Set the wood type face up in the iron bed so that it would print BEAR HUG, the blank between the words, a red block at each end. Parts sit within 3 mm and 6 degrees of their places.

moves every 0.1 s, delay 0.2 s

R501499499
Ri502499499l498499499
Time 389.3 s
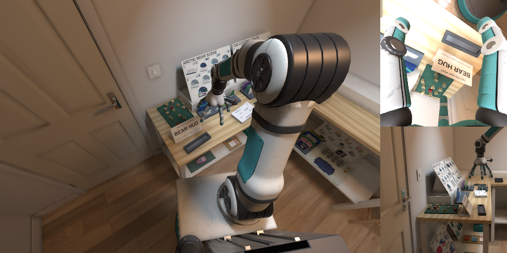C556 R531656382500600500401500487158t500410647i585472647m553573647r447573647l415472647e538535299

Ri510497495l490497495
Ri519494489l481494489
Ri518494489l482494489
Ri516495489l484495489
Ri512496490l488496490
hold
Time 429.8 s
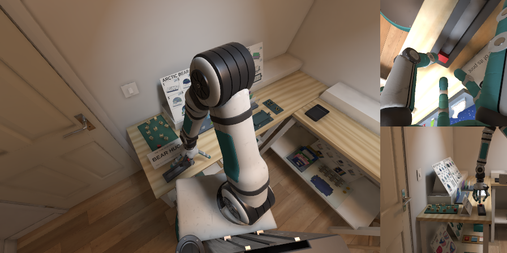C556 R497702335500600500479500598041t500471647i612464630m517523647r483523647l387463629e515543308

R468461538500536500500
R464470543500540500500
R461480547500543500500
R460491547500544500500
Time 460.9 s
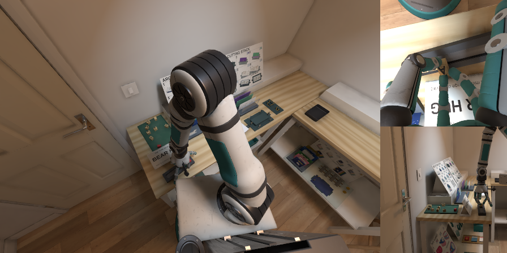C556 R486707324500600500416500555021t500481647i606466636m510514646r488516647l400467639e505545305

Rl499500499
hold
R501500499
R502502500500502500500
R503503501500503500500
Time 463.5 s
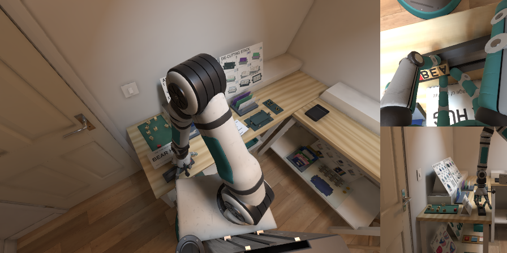C556 R487712325500600500418500557029t500477647i606466636m513517646r486518648l398467638e502550310

Rm501502501r499502500l493498494
hold
hold
R501498499
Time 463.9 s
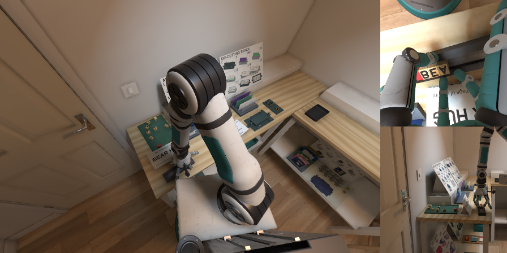C556 R487712325500600500418500557041t500471647i607465634m517523646r483523647l389464631e502550310

R501496499l499499499
R502493499
R502490499
R501487499
R497482503500506500500
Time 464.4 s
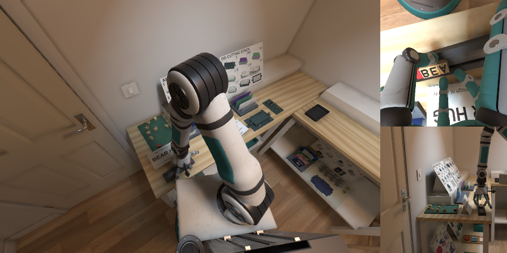C556 R487711325500600500418500557041t500471647i607465634m517523647r483523647l387463629e503549309

R492473508500516500500
R485465515500527500500
R478460520500536500500
R472460526500542500500
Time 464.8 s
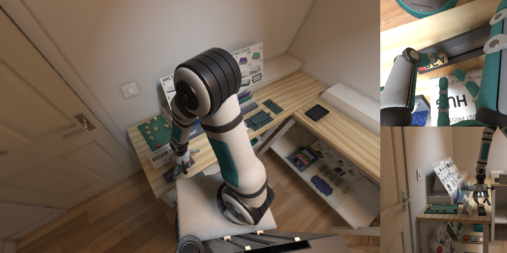C556 R486703327500600500424500565041t500471647i607465634m517523647r483523647l387463629e508543303

R468462530500547500500
R465468535499549500500
R462475538500550500500
R460484540500550500500
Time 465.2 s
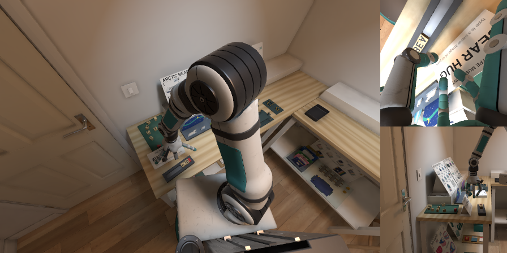C556 R474686338500600501475499597041t500471647i607465634m517523647r483523647l387463629e513538297

R459492540500550501500
R460502540500550501500
R462511537501549500500
R464521533501549500500
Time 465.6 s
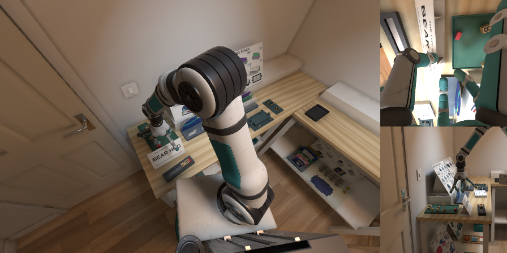C556 R457679355500600500547500588041t500471647i607465634m517523647r483523647l387463629e507544303

R467530527501549501500
R473538520501548501500
R479544514501544501500
R484543508501538501500
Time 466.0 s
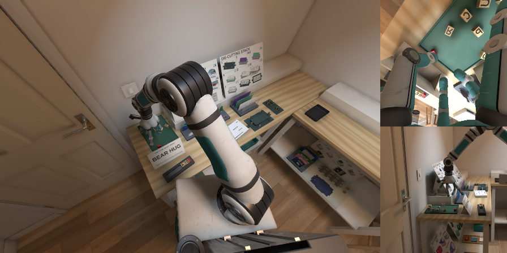C556 R441687369501600499594500534041t500471647i607465634m517523647r483523647l387463629e495558314

R489538503501531501500
R494526500501521501500
R499512499501510501500
hold
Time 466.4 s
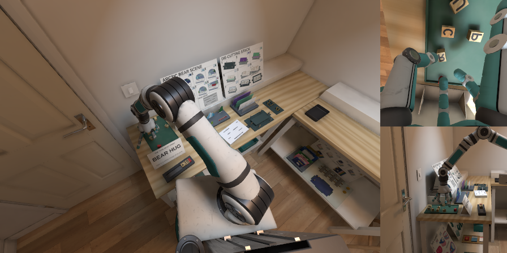C556 R433705374500600499597500478041t500471647i607465634m517523647r483523647l387463629e487573321

hold
hold
R501506500500501500500t500504500i506499495m498497500r502497500
R501512499500502500500t500508500m495494500r504494500
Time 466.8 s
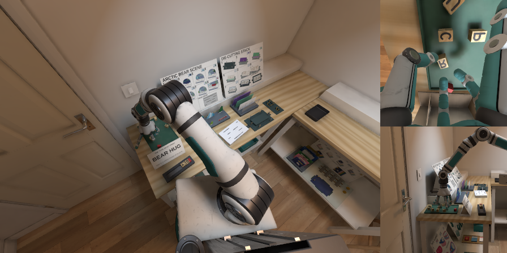C556 R433708374500600500595500469041t500471647i607465634m517523647r483523647l387463629e486575322

R501512499t500511500m494491500r506492500
R501508499t500502499m499498499r502497499
Rt500505498i499500501m497496498r503496498l503501503
R501500499t500505498i496501503m497496498r503496498l506502505
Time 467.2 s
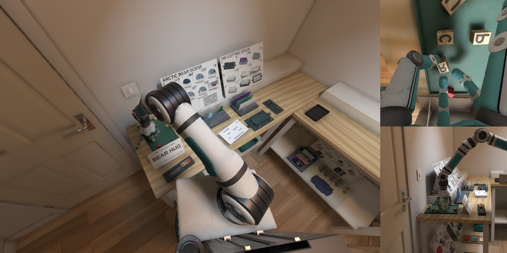C556 R433712374500600500595500467030t500478647i612464630m513518647r486519647l387463629e485578323

Ri495501504l506502505
Ri495501504l506502505
Ri494502505r503496498l506502505
Ri494502505m498499499l506502504
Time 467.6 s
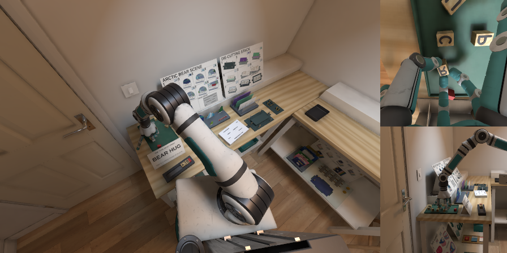C556 R433714374500600500595500467022t500482646i609465633m511514646r488517646l392465633e485579323

Rl505502503
R501498499
R501494499l501501501
R501488499
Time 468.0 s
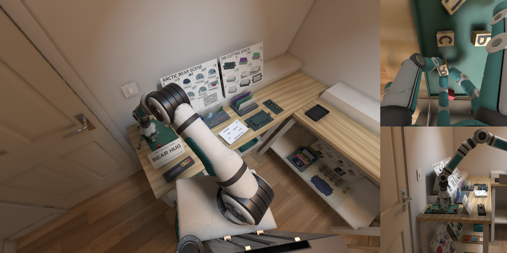C556 R433714374500600500595500467022t500482646i604466637m511514646r488516646l398466638e485579323

R501482499
R502477499500498500500
R506468495500489500500
R511460490500478500500
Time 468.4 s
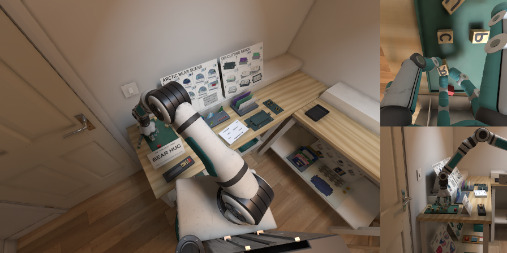C556 R433710374500600500595500467022t500482646i602467638m510514646r488516646l400468639e486576322

R516456484500468500500
R521456480500460500500
R526461474500455499500
R530467470500452499500m498500500r502495498l501500500
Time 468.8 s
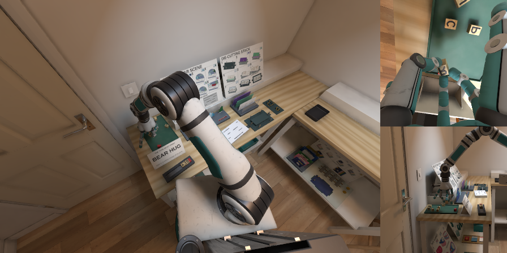C556 R437694370499600500600501496022t500482646i602467638m510514646r488516646l400468639e492563316

R533476466499451499500
R535484463499450500500
R537495461499450500500
R537503460500450499500
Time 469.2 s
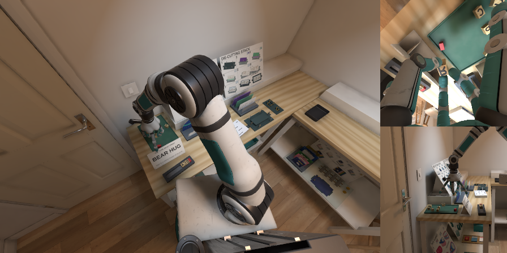C556 R448680358500600501579500561022t500482646i602467638m510514646r488516646l401468639e502548306

R537511461500450499500
R536518462499450499500
R533525465499451500500m499499499r504496497
R530530468500451500500
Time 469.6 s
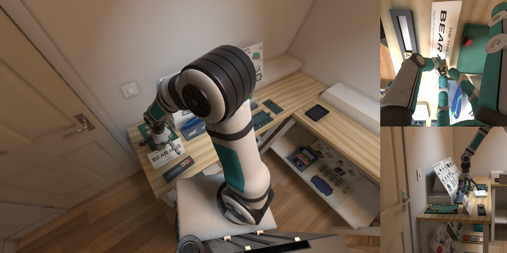C556 R463681342500600501516499599022t500482646i602467638m510515646r487516647l401468639e511539297

R528533471500453500500
R524533475500456500500
R520532481500463500500
R515529486500471500500
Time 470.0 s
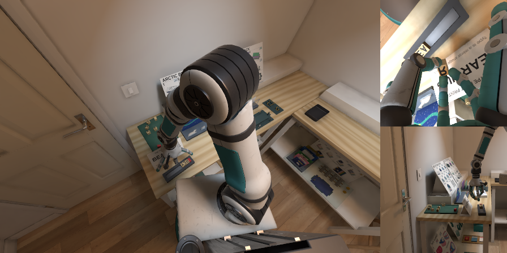C556 R476694328500600500447500585021t500482646i602467638m510514646r488516646l401468639e510540297

R509523492500483500500
R503516496
R501508499
hold
